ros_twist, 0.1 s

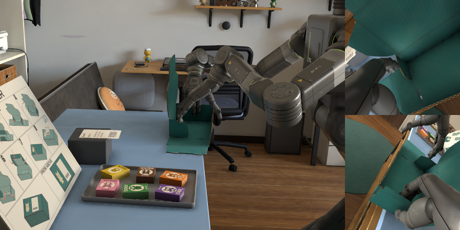R 465 -110 900, 0 3 -100, 10 99 3, 4, tips 13 35 124, 23 54 124, 6 55 124, -11 43 57, -22 42 51. L 456 102 939, -11 -1 -99, -99 -1 11, 96, tips 15 17 119, 21 -117 118, 4 -114 119, -12 -118 115, -28 -115 95. Base. Camera 517 1486 1341, 2 -96 -27, -100 -3 3

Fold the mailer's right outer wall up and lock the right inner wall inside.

right_twist: {linear: {x: 0.000, y: 0.000, z: 0.000}, angular: {x: 0.00, y: 0.00, z: 0.00}}
right_gripper: {position: 0.000}
right_thumb: {thumb_x: 0.000, thumb_y: 0.000, thumb_z: 0.000}
right_index: {index_x: 0.000, index_y: 0.000, index_z: 0.000}
right_middle: {middle_x: 0.000, middle_y: 0.000, middle_z: 0.000}
right_ring: {ring_x: 0.000, ring_y: 0.000, ring_z: 0.000}
right_little: {little_x: 0.000, little_y: 0.000, little_z: 0.000}
left_twist: {linear: {x: 0.000, y: 0.002, z: -0.038}, angular: {x: 0.02, y: -0.58, z: 0.00}}
left_gripper: {position: 0.096}
left_thumb: {thumb_x: 0.000, thumb_y: 0.000, thumb_z: 0.000}
left_index: {index_x: 0.000, index_y: 0.000, index_z: 0.000}
left_middle: {middle_x: 0.000, middle_y: 0.000, middle_z: 0.000}
left_ring: {ring_x: 0.000, ring_y: 0.000, ring_z: 0.000}
left_little: {little_x: 0.000, little_y: 0.000, little_z: 0.000}
cmd_vel: {linear: {x: 0.000, y: 0.000}, angular: {z: 0.00}}
